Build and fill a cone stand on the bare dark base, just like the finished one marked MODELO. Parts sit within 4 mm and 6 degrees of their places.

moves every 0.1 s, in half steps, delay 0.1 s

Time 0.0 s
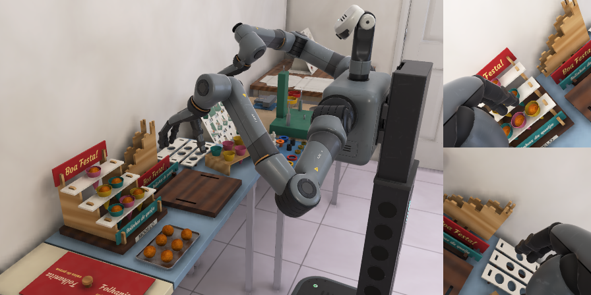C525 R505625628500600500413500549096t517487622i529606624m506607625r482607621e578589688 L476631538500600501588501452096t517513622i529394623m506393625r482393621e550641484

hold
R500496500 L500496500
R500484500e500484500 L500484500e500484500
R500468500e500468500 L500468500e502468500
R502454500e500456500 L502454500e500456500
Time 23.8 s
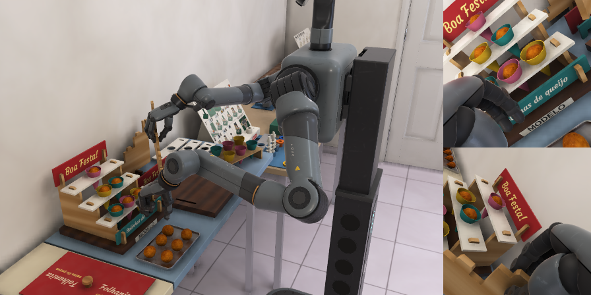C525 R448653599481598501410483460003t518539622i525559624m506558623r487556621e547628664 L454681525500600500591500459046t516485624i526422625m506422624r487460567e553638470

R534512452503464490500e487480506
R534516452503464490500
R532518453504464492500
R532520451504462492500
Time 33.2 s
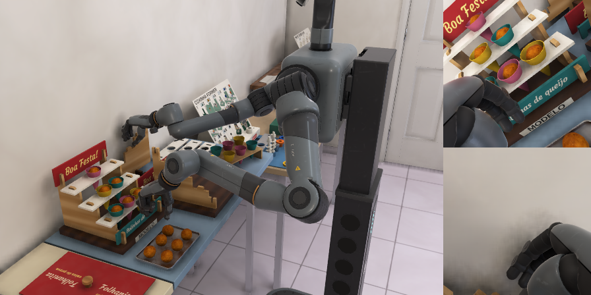C525 R415667631459589520420454539019t517529624i525565625m506565625r486565621e539634641 L454681525500600500591500459046t516485624i526422625m506422624r487460567e553638470

R491548505
R497544503500504500500
R501534502500502500500
R502522499t500503500i500496500m500497500r500496500
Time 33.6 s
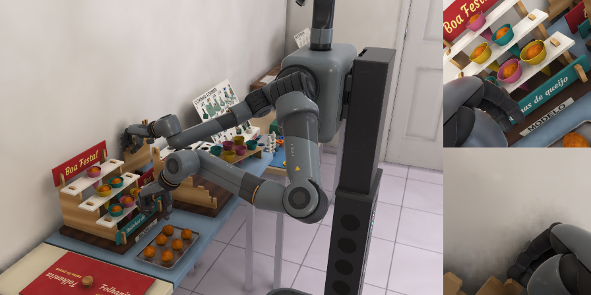C525 R413677632458588523423453542019t517529624i525565625m506565625r486565621e538633636 L454681525500600500591500459046t516485624i526422625m506422624r487460567e553638470

R504512499t500504499i500496499m500499500r500495500
R506504498t501517495i499490497m500495498
Rt500502500i500498500m500499500
Rt501510497i499493498m500496499r500495499
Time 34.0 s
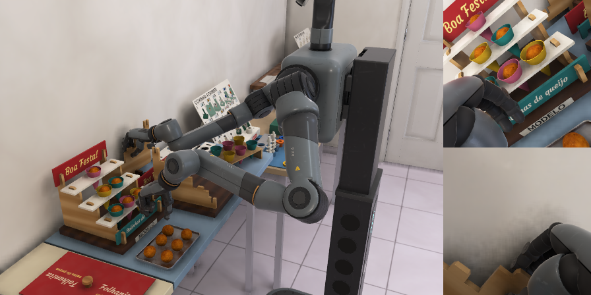C525 R414679631458588522423452542008t517536622i525560624m506561624r486561621e538634636 L454681525500600500591500459046t516485624i526422625m506422624r487460567e553638470

Rt502520492i499486495m500495498r500495498
Rt504531484i498481491m500491496r500494498
Rt504531484i498480491
R502498499t505531484i498479491m500492497
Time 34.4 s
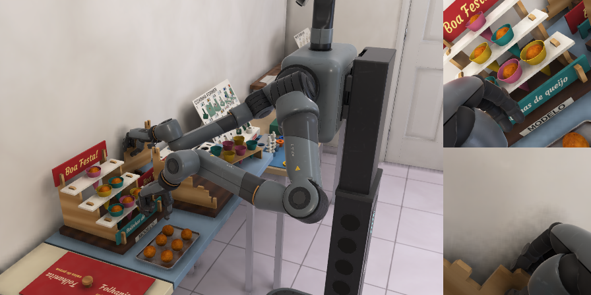C525 R414679631458588522423453542004t517538622i525558624m506559623r486558621e538634636 L454681525500600500591500459046t516485624i526422625m506422624r487460567e553638470

Ri498479490r500495498
hold
Rt505531484
hold
R506494498
R514484493
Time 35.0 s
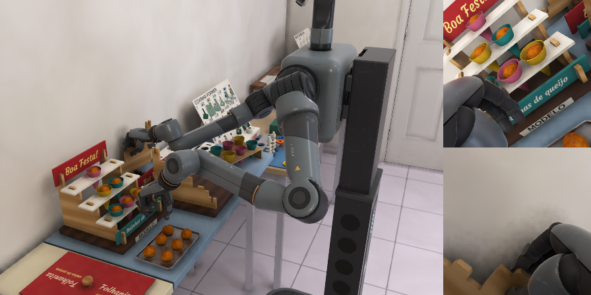C525 R414679631458588522422453542004t517538622i525558624m506558623r486558621e539634636 L454681525500600500591500459046t516485624i526422625m506422624r487460567e553638470

R518472492
R515462495
R511456496
R508454497e502498518
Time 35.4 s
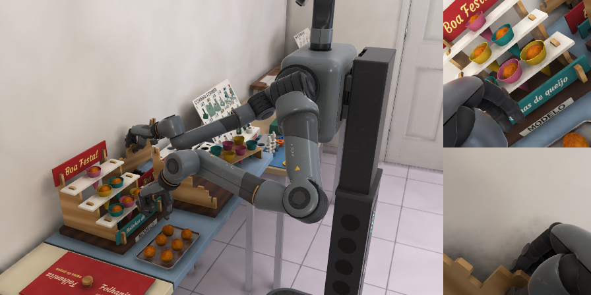C525 R417673630458588522423453542003t517538622i524557624m506558623r486557620e542636640 L454681525500600500591500459046t516485624i526422625m506422624r487460567e553638470

R508456499502496499500
R513460500503486497500
R522462503502478493500e520500546
R533462503503470490500e526496563
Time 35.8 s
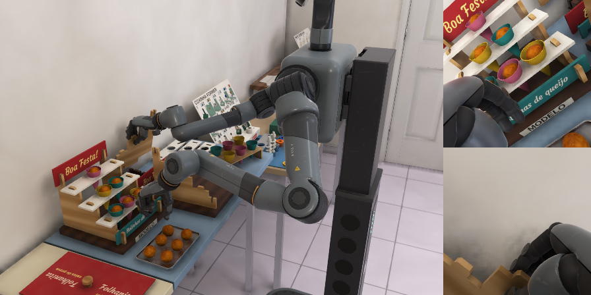C525 R419664630458588520419453536003t517538622i524557624m506558623r486557620e544636647 L454682525500600500591500459046t516485624i526422625m506422624r487460567e553638470

R544466504504466488500e532496569
R549468502504466488500e535494566
R552470499504464488500
R556476496504464488500
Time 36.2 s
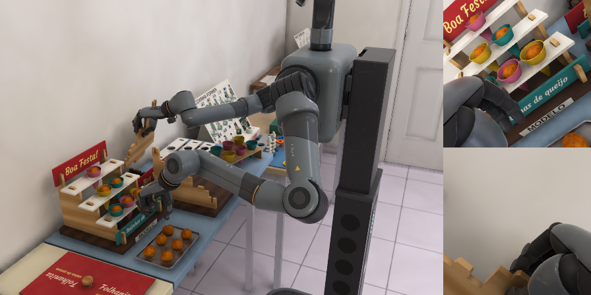C525 R429657630461591513410460514003t517538622i524557624m506558623r486557620e552635661 L454681525500600500591500459046t516485624i526422625m506422624r487460567e553638470

R556482496504464488500
R556484496504464488500
R558488495504464488500
R557494493504464488500
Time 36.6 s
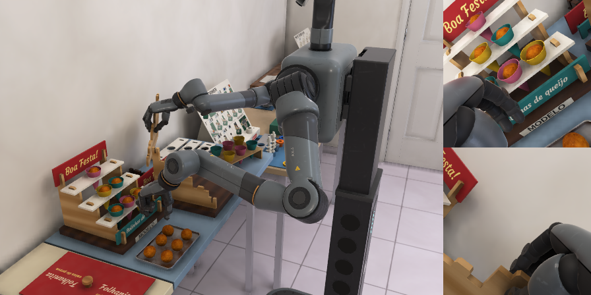C525 R441654629467594507406468487003t517538622i524557624m506558623r486557620e559630673 L454681525500600500591500459046t516485624i526422625m506422624r487460567e553638470

R556498491504466488500e528460550
R556500489504466488500
R556504489504464488500
R555508487502464489500
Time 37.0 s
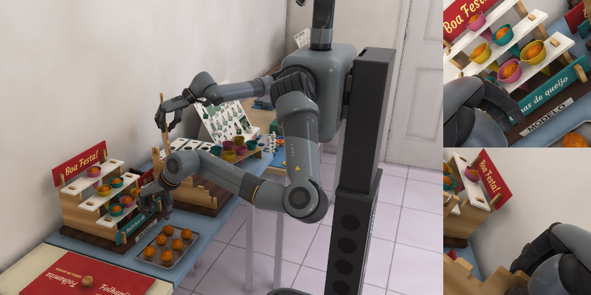C525 R454654626474596503410476462003t517538622i524557624m506557623r486557620e565622682 L454681525500600500591500459046t516485624i526422625m506422624r487460567e553638470

R553510488502464489500
R552514486504464486500
R552518486504464486500
R550518485504466488500
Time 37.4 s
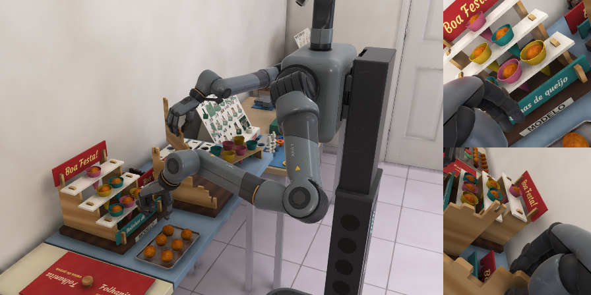C525 R466657623482598499422485439003t517538622i524557624m506557623r486557620e568615688 L454681525500600500591500459046t516485624i526422625m506422624r487460567e553638470

R547522484504466488500
R547524484504464488500
R545526484504466488500
R543526483504466488500r500497499
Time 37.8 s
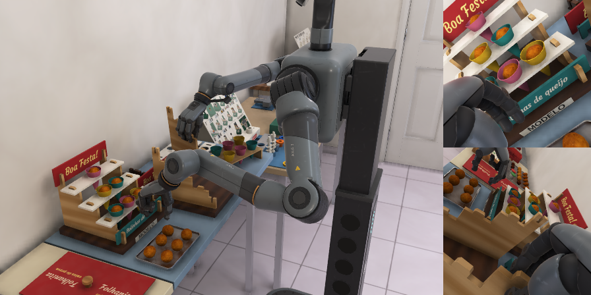C525 R477662620491600499440494420003t517538622i524557624m506557623r486557620e569611690 L454681525500600500591500459046t516485624i526422625m506422624r487460567e553638470

R537524483503470490500
R531524487504474492500
R524520490502480493500
R514512493502486495500
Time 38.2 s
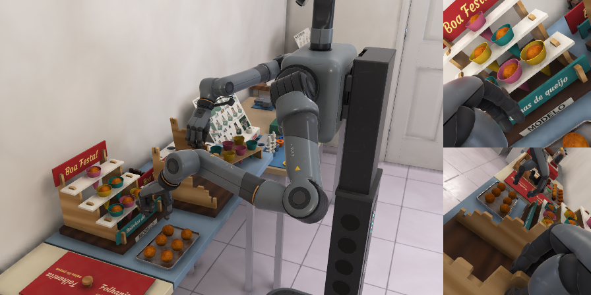C525 R484668617498600500458499409003t517538622i524557624m506558623r486558621e567611689 L454681525500600500591500459046t516485624i526422625m506422624r487460567e553638470

R507506496501492497500
R504502499
hold
hold
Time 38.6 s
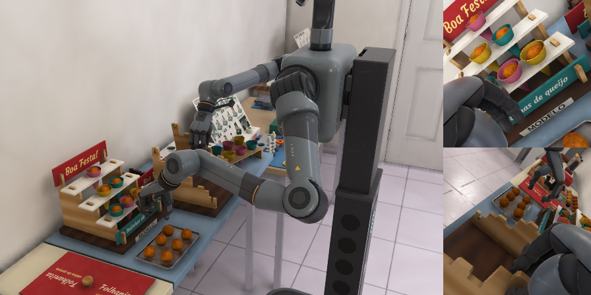C525 R486669616500600501463501407003t517538622i524557624m506558623r486558621e566611689 L454681525500600500591500459046t516485624i526422625m506422624r487460567e553638470

hold
R501510510501500497500
R504522518502498495500
R505524515
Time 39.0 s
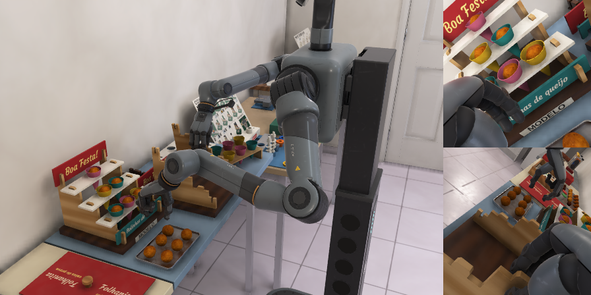C525 R486672618502600501463502407003t517538622i524557624m506558623r486558621e566612689 L454681525500600500591500459046t516485624i526422625m506422624r487460567e553638470

R502520506
R500516500
R499510498
R499506496
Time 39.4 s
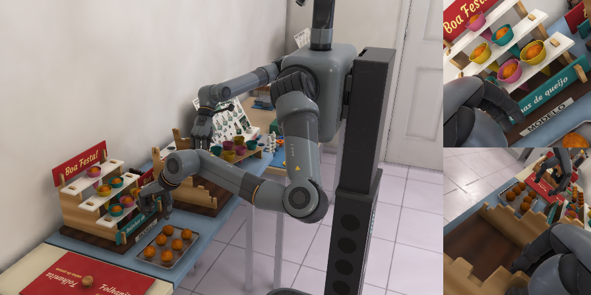C525 R487675619502600502463502407003t517538622i524557624m506558623r486558621e566613688 L454681525500600500591500459046t516485624i526422625m506422624r487460567e553638470

R498502494
R498500494
R499498496
R502498506493502504500
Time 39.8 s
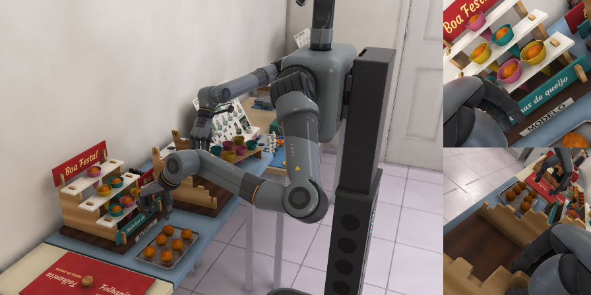C525 R486676618502600502463502407003t517538622i524557624m506558623r486558621e566613687 L454681525500600500591500459046t516485624i526422625m506422624r487460567e553638470

R508498516484502508500
R510498524478500510500
R513500525479500512500t506532484
R514504523481502513500
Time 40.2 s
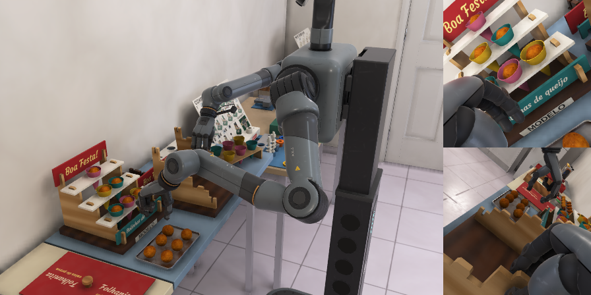C525 R488676622495599488463487408003t517538622i524557624m506558623r486558621e574615690 L454681525500600500591500459046t516485624i526422625m506422624r487460567e553638470

R515506518485502512500e539500510
R510504509492500507500
hold
hold
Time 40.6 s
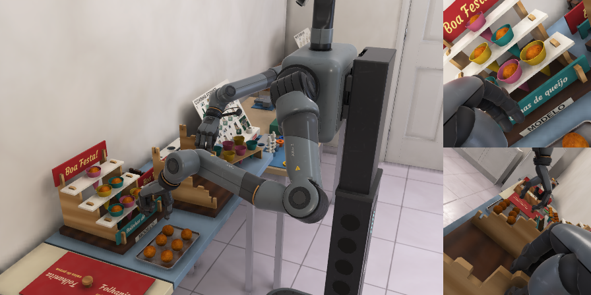C525 R490677624490598481463479409003t517538622i524557624m506558623r486558621e580615691 L454681525500600500591500459046t516485624i526422625m506422624r487460567e553638470

hold
R500504500498500501500
R501510502
R501512502
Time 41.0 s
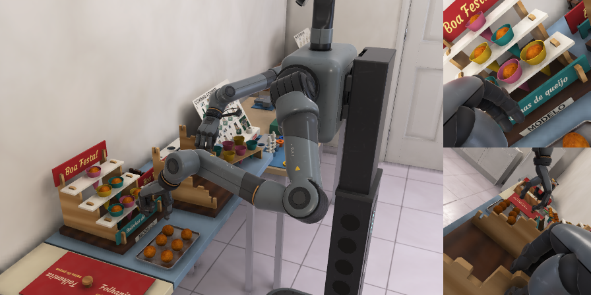C525 R490678624490598480463478410003t517538622i524557624m506558623r486558621e580616691 L454681525500600500591500459046t516485624i526422625m506422624r487460567e553638470

R501512502t504524489i499484493m500495497r500498499
Rt501509497i500494498m500498499r500499500
R500502500t500499500i500501500m500501500r500501500
Rt500499500i500501500m500501500r500501500
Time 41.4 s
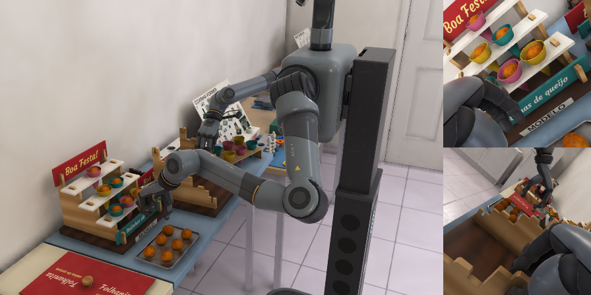C525 R490680624490598480463478410006t517536623i525558624m506558623r486558621e580616691 L454681525500600500591500459046t516485624i526422625m506422624r487460567e553638470

Rt500499500i500502500m500502500r500502500
Rt500499500i500502500m500502500r500503500
Rt500494500i501505500m500505500r499506500
Rt500493500i501506500m500505501
Rt500495501i500504501r500504500
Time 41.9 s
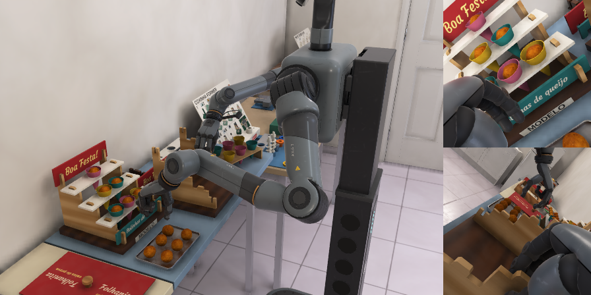C525 R490680624489597480463478410014t517532623i525563624m506563623r486563621e580616691 L454681525500600500591500459046t516485624i526422625m506422624r487460567e553638470

Rt500497501m500502501
hold
hold
hold
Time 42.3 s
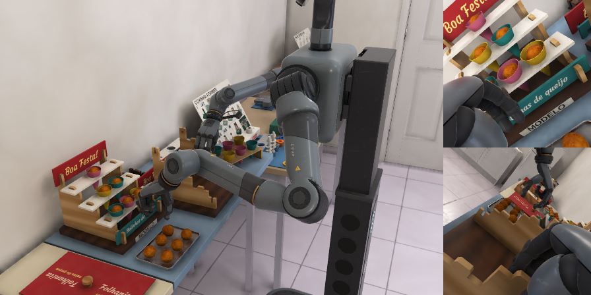C525 R490680624489597480463478410021t517527624i525566625m506565624r486566621e580616691 L454681525500600500591500459046t516485624i526422625m506422624r487460567e553638470

hold
hold
hold
hold
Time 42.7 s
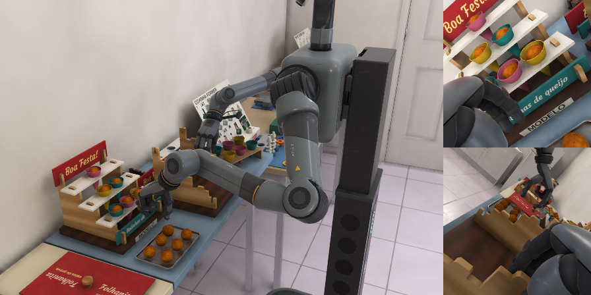C525 R490680624489598480463478410022t517527624i525566625m506565624r486566621e580616691 L454681525500600500591500459046t516485624i526422625m506422624r487460567e553638470

R502484499
R502468499
R500458500
R500456500t500501500i500499500r500498500
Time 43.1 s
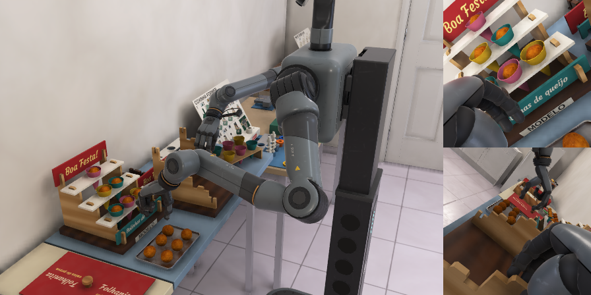C525 R490675624489597480463478410022t517527624i525566625m506565624r486566621e580614692 L454681525500600500591500459046t516485624i526422625m506422624r487460567e553638470

R500458500498506501500t500506499i500497499m500499500
R497460499498514501500t500502500i500499500
R492458501498524501500t500505499i500497499
R485454499499532503500t500499500i500501500
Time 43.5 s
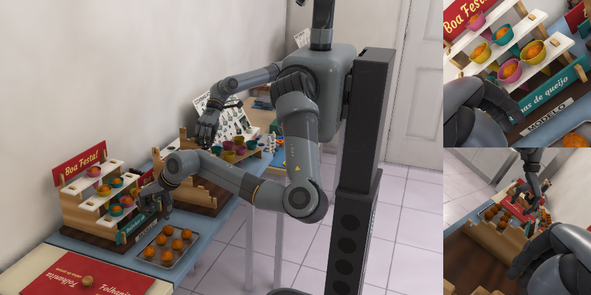C525 R489666624488597481457477413017t517531623i525564625m506565624r486564621e583610694 L454681525500600500591500459046t516485624i526422625m506422624r487460567e553638470

R473456496499536503500i500501500
R464462493499538503500
R452472491497538503500
R448482490498538505500
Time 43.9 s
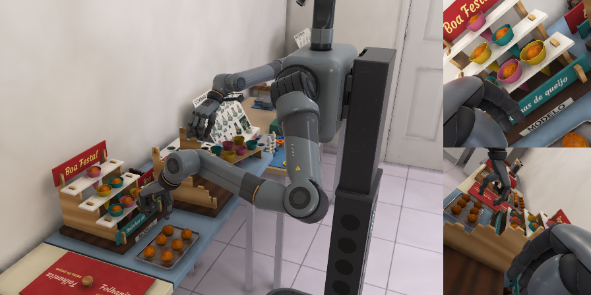C525 R483657623481597484436475427018t517530623i525564624m506565624r486564621e582610694 L454681525500600500591500459046t516485624i526422625m506422624r487460567e553638470

R445492494498538505500
R445500494497540503500
R445508494497540503500
R445514494499540504500
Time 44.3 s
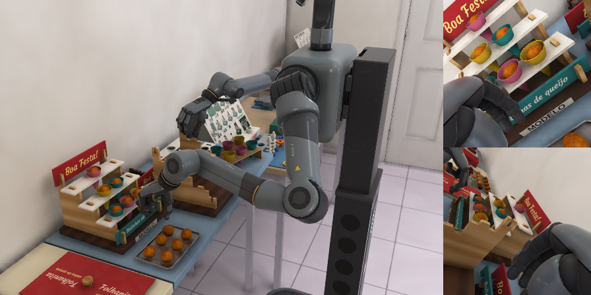C525 R471656622475596488419472449018t517530623i525564624m506565624r486564621e577623687 L454681525500600500591500459046t516485624i526422625m506422624r487460567e553638470

R447522495499538504500
R449528494499538503500
R452534495499540503500
R456538494499540504500
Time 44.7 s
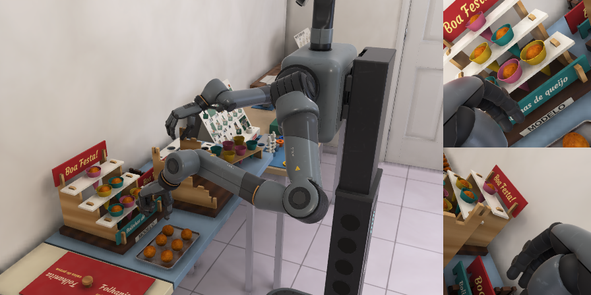C525 R459660621470595495408470474018t517530623i525564624m506565624r486564621e571636674 L454681525500600500591500459046t516485624i526422625m506422624r487460567e553638470

R460544495499540504500
R465548495499538503500
R469552496499538503500
R473552496499538503500
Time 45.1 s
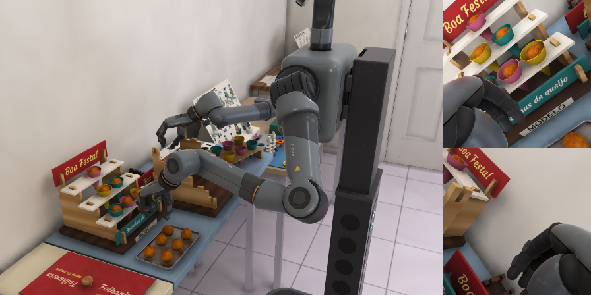C525 R451669620467594502406467501018t517530623i525564624m506565624r486564621e568646659 L454681525500600500591500459046t516485624i526422625m506422624r487460567e553638470

R478554497499538503500e485524438
R484554497499536503500e485518444
R490548497501532502500e488512453
R495538498501526502500e486504473
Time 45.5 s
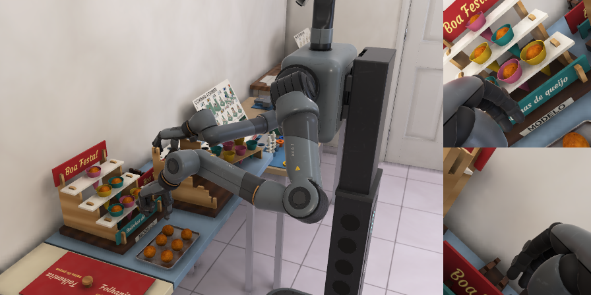C525 R446680619467594510410465527018t517530623i525564624m506565624r486564621e565650647 L454681525500600500591500459046t516485624i526422625m506422624r487460567e553638470

R497528499501518502500e486498490
R500520500499512503500e490496497
R500510500
hold
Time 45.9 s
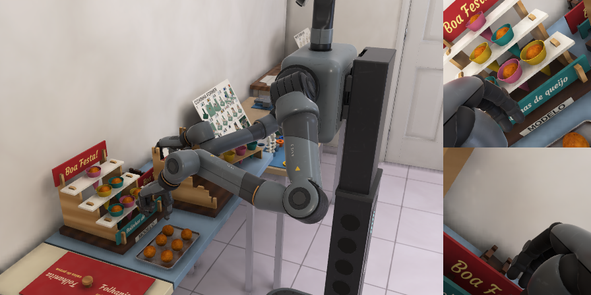C525 R446686619467593514415464538018t517530623i525564624m506565624r486564621e563650646 L454681525500600500591500459046t516485624i526422625m506422624r487460567e553638470

hold
hold
R501516502501500497500
R499534503
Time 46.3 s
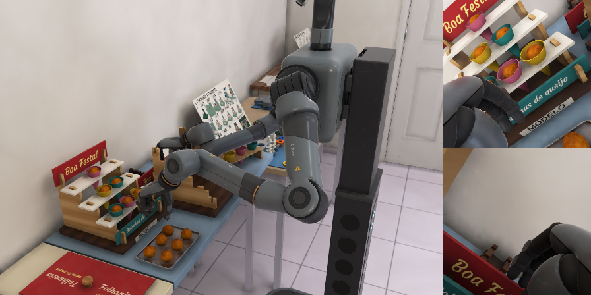C525 R446687619467593515415464538018t517530623i525564624m506565624r486564621e562650645 L454681525500600500591500459046t516485624i526422625m506422624r487460567e553638470

R498546501
R500550500
R502544499
R500530500
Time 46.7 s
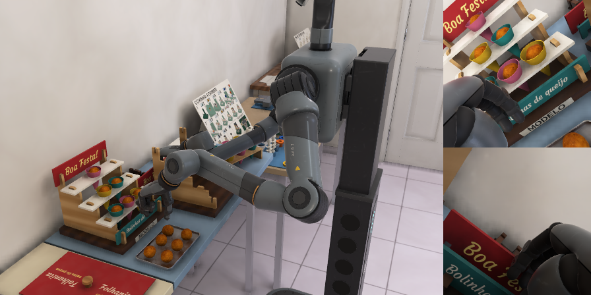C525 R446697619468594515414465538018t517530623i525564624m506565624r486564621e563651643 L454681525500600500591500459046t516485624i526422625m506422624r487460567e553638470

R500514500
R500504500
hold
Rt500501500i500498500m500498500r500498500
Rt500504500i500496500m500496500r500495500
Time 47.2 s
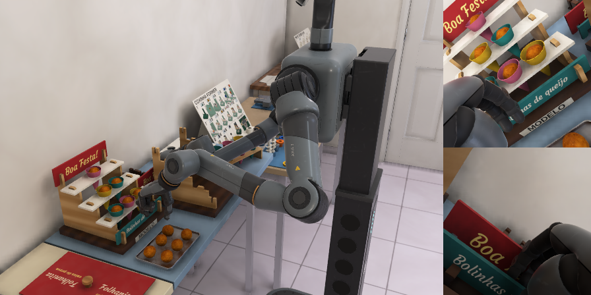C525 R446699619468594515414465538018t517530623i525564624m506564624r486564621e562651643 L454681525500600500591500459046t516485624i526422625m506422624r487460567e553638470

Rm500495500
Rt500503500i500496500m500495500r500495500
Rt500503500i500496500m500495500r500495500
Rt500503500i500496500m500495500r500495500
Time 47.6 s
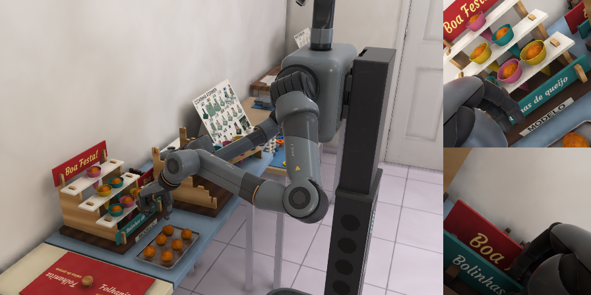C525 R446699619468594515414465538009t517534623i525559625m506559624r486558621e562651643 L454681525500600500591500459046t516485624i526422625m506422624r487460567e553638470

Rt500503500i500495500m500495500r500495500
Rt500498500i500495500m500495500r500500499
Ri500495500m500500499r500501500
Rt501508498i500498499m500499499r500499499
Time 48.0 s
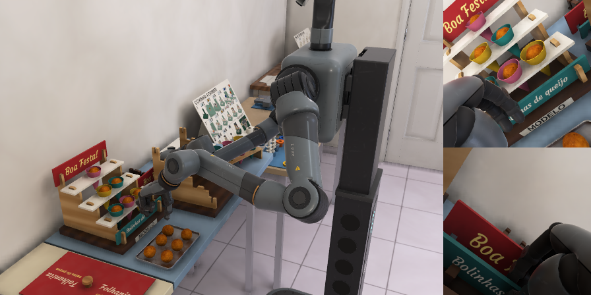C525 R446699619468594515414465538004t517533624i524554625m506554625r487555621e562651643 L454681525500600500591500459046t516485624i526422625m506422624r487460567e553638470

Rt502517495i500495497m500497498
Rt502523492i499491495m500494497r500497499
Rt502520493
Ri499489496m500493497
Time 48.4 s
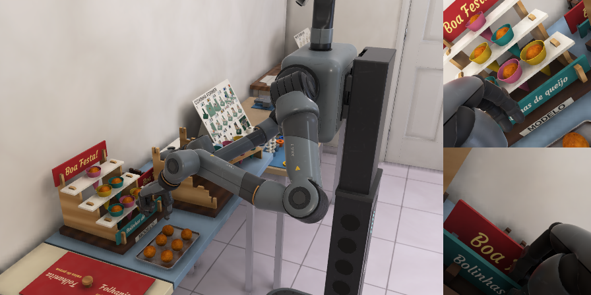C525 R446699620468594515414465538001t517537623i524554624m506555624r487555621e562651643 L454681525500600500591500459046t516485624i526422625m506422624r487460567e553638470

hold
Rr500497499
hold
R500496500
R500484500
R500468500e498496513
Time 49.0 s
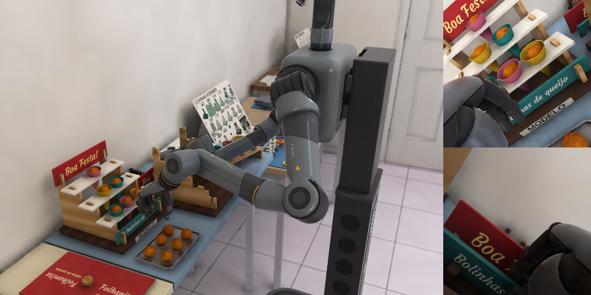C525 R446698619468594515414465538001t517537623i524554625m506554624r487555621e563651643 L454681525500600500591500459046t516485624i526422625m506422624r487460567e553638470

R500452500499500498500
R501440502499500496500
R499422503498500494500e488486521
R499406504497500491500e479480524
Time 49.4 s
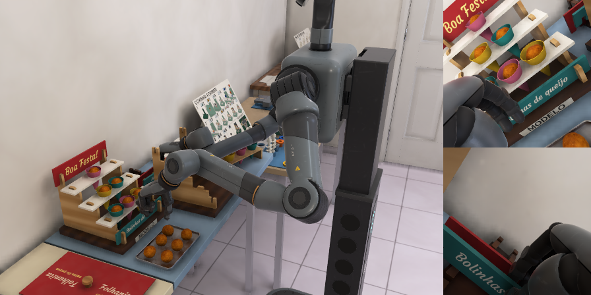C525 R446687620470594514414467538001t517537623i524554625m506554624r487554620e561649647 L454681525500600500591500459046t516485624i526422625m506422624r487460567e553638470

R500396506497500491500e477478519
R503392508497500491500e475480513
R505390509496500489500e472478510
R511392509496500489500e470478506
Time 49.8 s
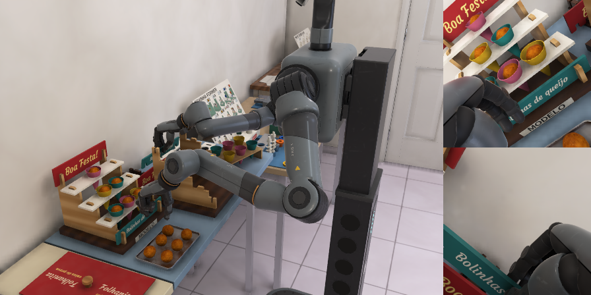C525 R446665621476596511412473539001t517537623i524554625m506554624r487554620e556644650 L454682525500600500591500459046t516485624i526422625m506422624r487460567e553638470

R523394505495500491500e471472514
R537404498495500491500e478476516
R557428489497500491500e492490507
R576458476496500489500e509508497
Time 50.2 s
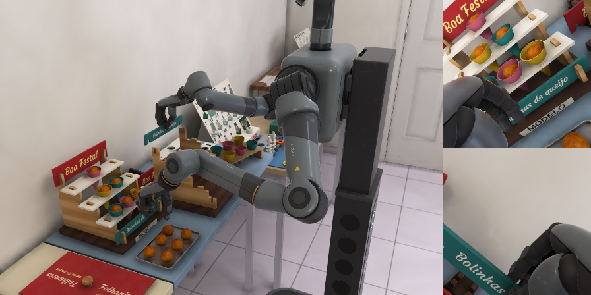C525 R452644621483598507410481539001t517537623i524554625m506554624r487554620e552641652 L454681525500600500591500459046t516485624i526422625m506422624r487460567e553638470

R587492464496500489500e524522490
R590522454496500489500e536532488
R587542451497502491500e542534486
R580552451497502491500
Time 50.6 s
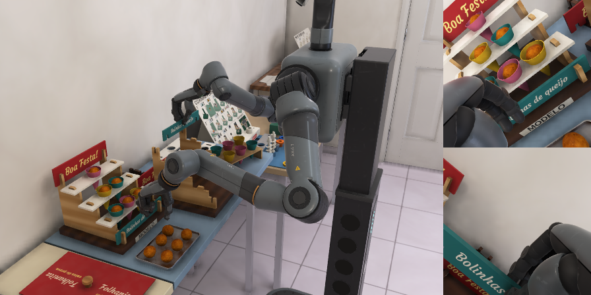C525 R471643613490599505409489540001t517537623i524554625m506554624r487554620e559646650 L454681525500600500591500459046t516485624i526422625m506422624r487460567e553638470

R576560451496500489500e554536473
R574566451496500489500e558536472
R572570452496502489500e554530479
R567572454494502489500
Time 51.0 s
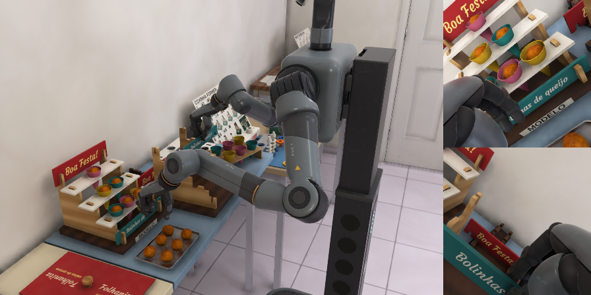C525 R488656602497600502409496540001t517537623i524554625m506554624r487554620e571654646 L454681525500600500591500459046t516485624i526422625m506422624r487460567e553638470

R559574456494500489500
R552576461496500489500
R541570471497500491500
R529560479498500494500
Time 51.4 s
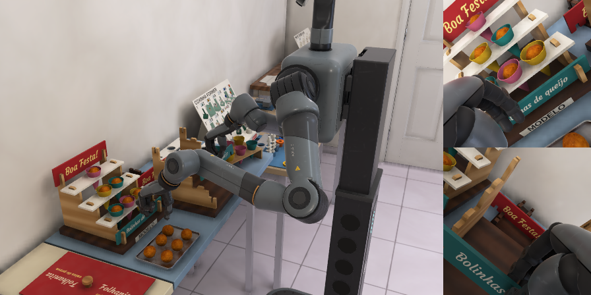C525 R500672593505600499409505541001t517537623i524554625m506554624r487554620e581657643 L454681525500600500591500459046t516485624i526422625m506422624r487460567e553638470

R517544488497500497500
R507532496497500497500
R502516499
hold
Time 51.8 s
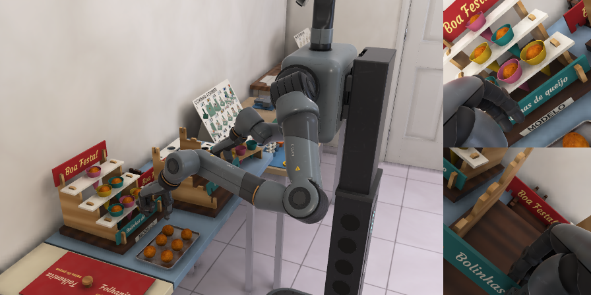C525 R504681591507600497409508541001t517537623i524554625m506554624r487554620e584658643 L454681525500600500591500459046t516485624i526422625m506422624r487460567e553638470

hold
hold
R501504497501492502500e496496514
R502510495501486504500e501494523
